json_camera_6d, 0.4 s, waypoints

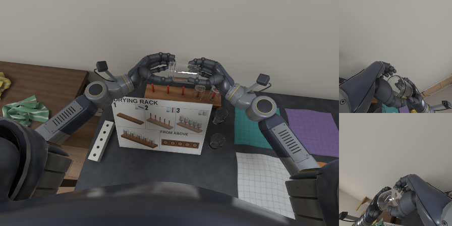R 75 -136 502, -100 -8 5, 10 -90 43, 50, tips 15 14 124, 21 78 125, 3 80 125, -13 74 121, -28 90 109. L 1 -146 502, 100 8 -4, -9 90 -43, 78, tips 15 -1 124, 21 -93 126, 4 -94 125, -12 -94 122, -27 -92 108. Base. Head 6 64. Camera 800, 0 -43 -90
{"right": {"position": [0.075, -0.136, 0.502], "rotation": [-0.012, -0.434, -0.901, 0.097, -0.897, 0.431], "gripper": 0.050, "thumb": [0.015, 0.014, 0.124], "index": [0.021, 0.078, 0.125], "middle": [0.003, 0.080, 0.125], "ring": [-0.013, 0.074, 0.121], "little": [-0.028, 0.090, 0.109]}, "left": {"position": [0.001, -0.146, 0.502], "rotation": [0.000, -0.435, -0.900, -0.093, 0.897, -0.433], "gripper": 0.078, "thumb": [0.015, -0.001, 0.124], "index": [0.021, -0.093, 0.126], "middle": [0.004, -0.094, 0.125], "ring": [-0.012, -0.094, 0.122], "little": [-0.027, -0.092, 0.108]}, "base": [0.000, 0.000, 0.000], "head": [0.101, 1.120]}

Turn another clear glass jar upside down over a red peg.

{"right": {"position": [0.098, -0.145, 0.511], "rotation": [-0.104, -0.395, -0.913, 0.065, -0.919, 0.390], "gripper": 0.035, "thumb": [0.016, 0.036, 0.121], "index": [0.020, 0.066, 0.123], "middle": [0.004, 0.072, 0.123], "ring": [-0.012, 0.072, 0.120], "little": [-0.028, 0.090, 0.109]}, "left": {"position": [-0.042, -0.148, 0.506], "rotation": [0.000, -0.435, -0.900, -0.093, 0.897, -0.433], "gripper": 0.078, "thumb": [0.015, 0.000, 0.125], "index": [0.021, -0.093, 0.126], "middle": [0.004, -0.093, 0.125], "ring": [-0.012, -0.094, 0.122], "little": [-0.028, -0.096, 0.106]}, "base": [0.000, 0.000, 0.000], "head": [0.101, 1.119]}
